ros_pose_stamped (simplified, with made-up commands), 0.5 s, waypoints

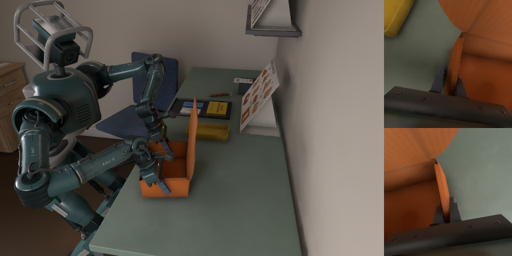R 502 -265 815, 43 7 -90, 16 -99 0, 9. L 463 -23 817, 43 5 -90, 14 -99 1, 20. Base. Camera 693 -1021 1506, -12 86 -50, 99 13 0
right_pose: {position: {x: 0.5017, y: -0.2651, z: 0.8150}, orientation: {x: -0.972, y: -0.077, z: -0.222, w: 0.020}}
right_gripper: {position: 0.0090}
left_pose: {position: {x: 0.4626, y: -0.0234, z: 0.8171}, orientation: {x: -0.973, y: -0.071, z: -0.220, w: 0.010}}
left_gripper: {position: 0.0202}
base: {forward: 0.0000, left: 0.0000, turn_left: 0.000}

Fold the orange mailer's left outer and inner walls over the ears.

right_pose: {position: {x: 0.5022, y: -0.2693, z: 0.7867}, orientation: {x: -0.973, y: -0.076, z: -0.216, w: 0.021}}
right_gripper: {position: 0.0078}
left_pose: {position: {x: 0.4641, y: -0.0274, z: 0.8100}, orientation: {x: -0.973, y: -0.070, z: -0.217, w: 0.014}}
left_gripper: {position: 0.0079}
base: {forward: 0.0002, left: 0.0001, turn_left: 0.000}
